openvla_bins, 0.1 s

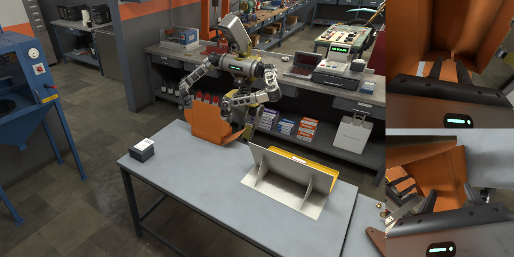R 36 -72 1862, 47 86 19, -66 20 72, 67. L 213 17 1760, -1 86 51, 58 -41 70, 33. Base. Camera 1883, -3 -83 -56

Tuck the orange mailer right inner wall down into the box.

131 135 130 133 124 134 157 128 128 128 128 128 128 70 128 128 128
